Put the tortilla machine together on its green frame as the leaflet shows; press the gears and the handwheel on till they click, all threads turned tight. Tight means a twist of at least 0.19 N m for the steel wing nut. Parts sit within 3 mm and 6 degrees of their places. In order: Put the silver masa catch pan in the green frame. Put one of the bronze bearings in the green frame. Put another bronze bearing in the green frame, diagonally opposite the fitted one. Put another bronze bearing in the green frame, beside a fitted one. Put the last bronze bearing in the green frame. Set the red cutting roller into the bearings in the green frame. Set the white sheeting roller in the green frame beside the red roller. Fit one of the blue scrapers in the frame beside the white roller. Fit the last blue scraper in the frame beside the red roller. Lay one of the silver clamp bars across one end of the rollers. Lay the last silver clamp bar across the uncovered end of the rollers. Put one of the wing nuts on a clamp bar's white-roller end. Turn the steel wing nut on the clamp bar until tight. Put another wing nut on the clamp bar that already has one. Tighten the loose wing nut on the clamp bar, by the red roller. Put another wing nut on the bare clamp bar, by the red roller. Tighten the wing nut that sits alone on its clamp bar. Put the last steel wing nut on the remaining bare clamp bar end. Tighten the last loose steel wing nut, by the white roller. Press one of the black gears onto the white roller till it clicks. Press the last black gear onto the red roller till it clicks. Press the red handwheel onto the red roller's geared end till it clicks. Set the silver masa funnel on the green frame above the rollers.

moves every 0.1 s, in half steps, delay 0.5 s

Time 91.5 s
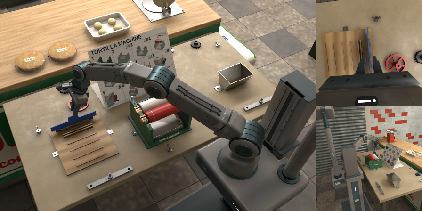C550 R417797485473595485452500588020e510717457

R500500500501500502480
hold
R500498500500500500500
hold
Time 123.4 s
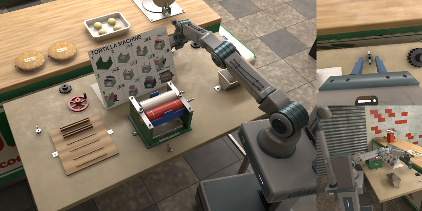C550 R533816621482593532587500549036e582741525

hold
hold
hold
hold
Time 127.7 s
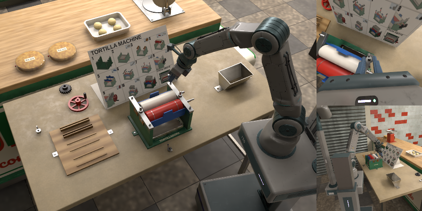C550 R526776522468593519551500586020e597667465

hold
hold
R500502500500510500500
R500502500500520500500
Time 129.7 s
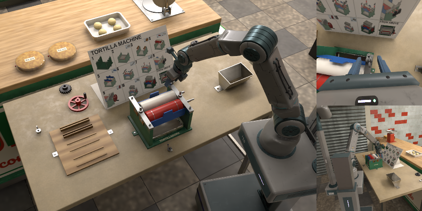C550 R526782522478595523573500568048e587672460

R500498476493496493500
R500500454496492498500
R496498452500488500500
R488500462500488500500
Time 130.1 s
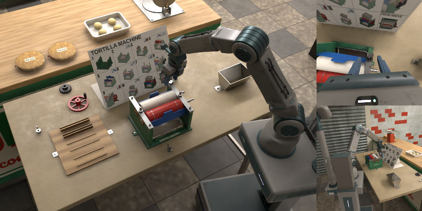C550 R526780522493600507573500568048e582676464

R477500477500488500500
R466500487500488500500
R465500505500490500500
R469502522500490500500
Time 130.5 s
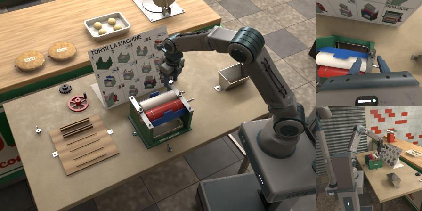C550 R526780517499600500571500571048e580677464

R480500531500488500500
R494500533500488500500e489514515
R511500529500488503500
R523500523501490502500
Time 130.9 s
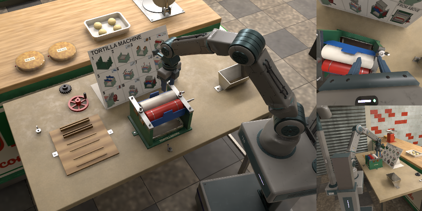C550 R523779512500600500565500576048e579678462

R537500511500490500500
R541500496500488500500
R538500481500488500500
R530500469500490500500
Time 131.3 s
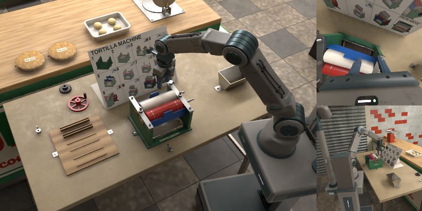C550 R517779517500600500558500582048e576681466

R514500464500490500500
R498500465500490500500
R482500474499488498500
R470500482499488498500
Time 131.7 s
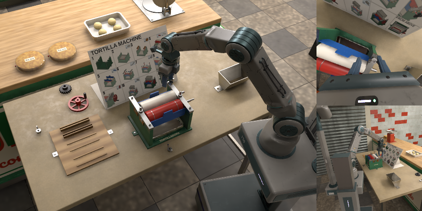C550 R524780520499600500551500586048e580679467

R463500496500488500500
R464500511500488500500
R473500524500488500500
R489502532500490500500
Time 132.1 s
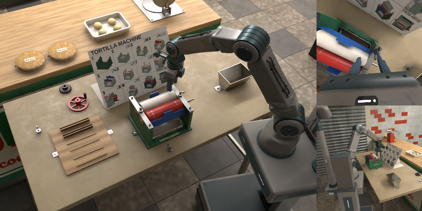C550 R527780513499600501544500590048e583675464

R506500533501490502500
R519500528501490502500
R533500519500488500500
R541500506500488500500
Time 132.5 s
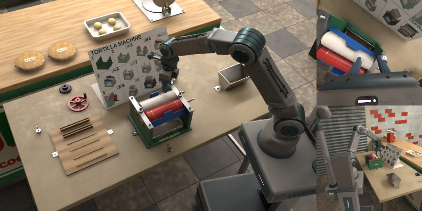C550 R520780512500600500536500593048e580678464

R541500489500490500500
R536500478500490500500
R520498469500488500500
R506500467500488500500
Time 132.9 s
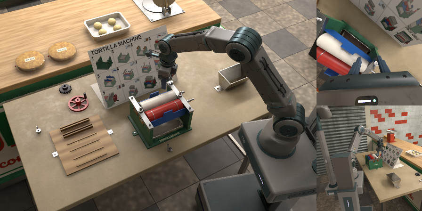C550 R520780517500600500529500596048e579679468

R488500469500490500500
R474500474499490498500
R463500489499488498500
R462502505500488500500
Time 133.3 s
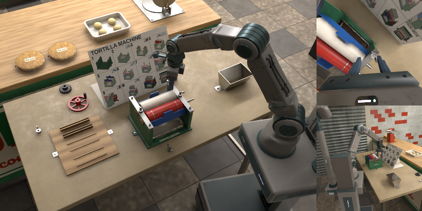C550 R529780517499600500520500598048e584675467

R468502517500488500500
R482500527500490500500
R500500532500490500500
R515500531500488500500
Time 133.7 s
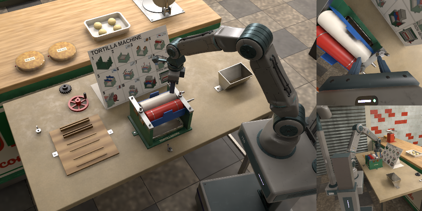C550 R527780511500600501512500599048e585674465

R530500525501488502500
R538500515501490502500
R542498500500490500500
R539498490500490500500
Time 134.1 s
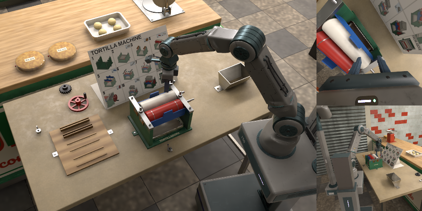C550 R521780514500600500504500600048e581678468

R524500488500494500500
R508500494
hold
hold
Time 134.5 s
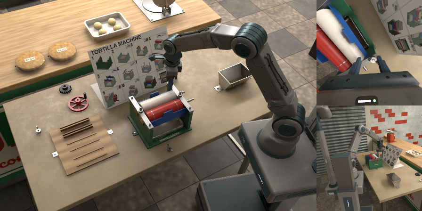C550 R526780519499600501495499600048e584676470

R485502513
R470508526
R470518526
R483522517
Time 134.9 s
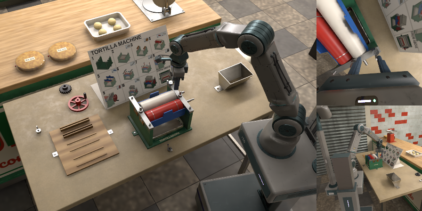C550 R531780517499600501491499600048e588674469

R495514506
hold
hold
R500500500500500500460
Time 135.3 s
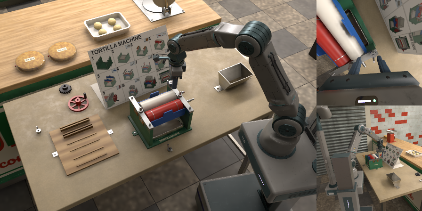C550 R528781520499600500491499600048e585676471

R500500500500500500460
R500500500500500500464
hold
R500500500500506500500
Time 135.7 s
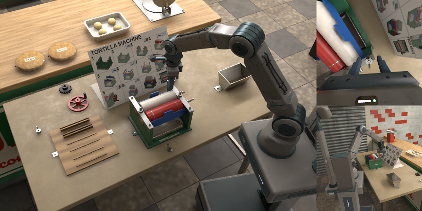C550 R526784522500600500491500600048e582679473

R500500500500540500500
R500500500500576500500
R500500500500596500500
R500500500500600500500
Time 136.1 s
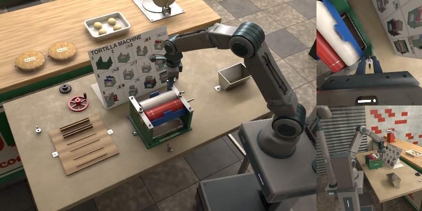C550 R526784522500600500491500600020e582679473

R500500500500600500500e479510470
R500500500500600500500
R500500500500600500500
R499500498498594501500
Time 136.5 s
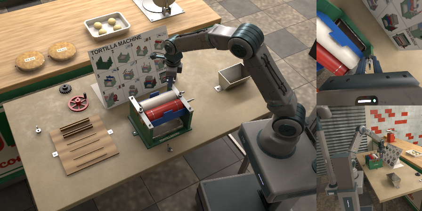C550 R526784522500600500519500598020e581679471

R499500498498562501500
hold
hold
hold
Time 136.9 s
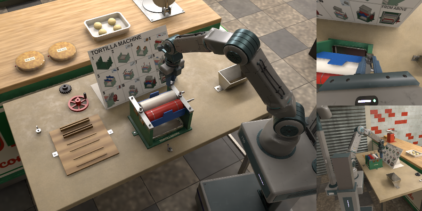C550 R526784522500600501580500560019e577681466

R497500500498504501516
hold
hold
hold
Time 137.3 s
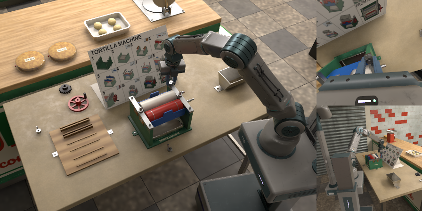C550 R526784522500600501598500522020e574682463

hold
hold
R500478500
R502452503
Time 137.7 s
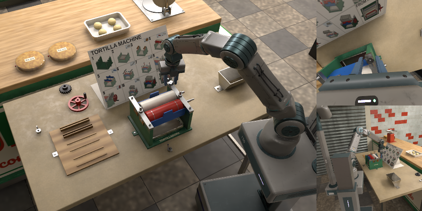C550 R526784522500600500598500521036e574682463

R510436515504498502500
R520440532507496503500
R537470560507494503500
R552504585507494503500
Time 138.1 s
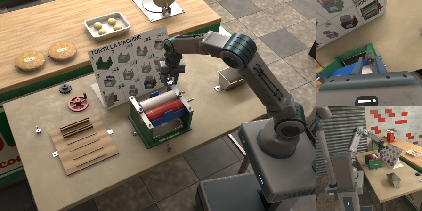C550 R526784522500600500598500520036e574682463

R560524597508492501500
R562528596508492501500
R563528593508494504500
R561530594508494504500
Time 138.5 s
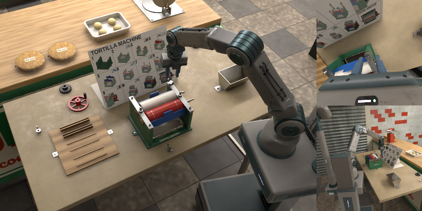C550 R528772525499600502598501521036e579678462

R561530594510494503500
R560528592508492501500
R560528592507492503500
R561528594508494504500
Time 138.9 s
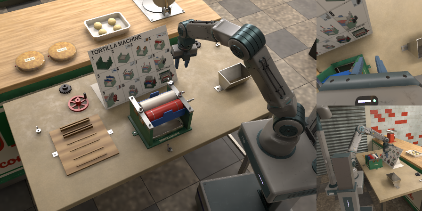C550 R540775544497600508596501527036e582678471

R559528595510494503500e515528563
R561528594510494503500e516530565
R560530592508494504500
R561528594508494504500
